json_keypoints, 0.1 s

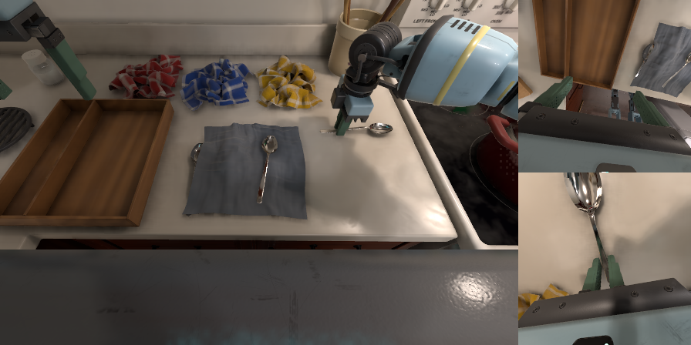R 569 -213 927, 0 0 -100, -100 0 0, 14. L 415 298 1164, -1 1 -100, 0 -100 -1, 110. Base. Head 0 57. Camera 152 0 1360, 54 0 -84, 0 -100 0
{"right": {"points": [569.1, -213.7, 1047.2, 585.4, -213.5, 927.1, 551.7, -213.5, 927.3]}, "left": {"points": [416.4, 297.5, 1283.7, 414.7, 233.4, 1163.2, 414.9, 363.4, 1164.2]}, "base": [0.0, 0.0, 0.000], "head": [0.000, 1.001]}

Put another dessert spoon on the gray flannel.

{"right": {"points": [569.2, -213.8, 1047.2, 583.9, -213.4, 927.1, 553.2, -213.5, 927.3]}}
